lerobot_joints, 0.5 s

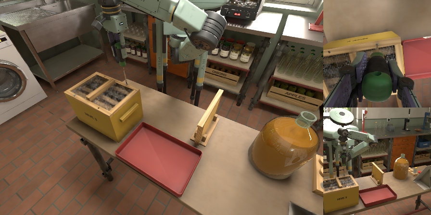R joints -21 124 55 105 44 109 -67, 454 -252 367, -2 1 -100, 57 82 0, 31. Torso joints 601. Base. Camera 1078 -5 686, -70 -9 -71, -12 99 -1
{"j1.pos": -21.2, "j2.pos": 124.0, "j3.pos": 55.4, "j4.pos": 104.8, "j5.pos": 44.3, "j6.pos": 108.6, "j7.pos": -67.4, "grip.pos": 25, "t1.pos": 600.7, "forward.pos": 0.0, "left.pos": 0.0, "turn_left.pos": 0.0}

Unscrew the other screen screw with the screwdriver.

{"j1.pos": -22.6, "j2.pos": 124.3, "j3.pos": 55.1, "j4.pos": 105.5, "j5.pos": 44.3, "j6.pos": 106.6, "j7.pos": -132.4, "grip.pos": 12, "t1.pos": 599.8, "forward.pos": 0.0, "left.pos": 0.1, "turn_left.pos": 0.0}
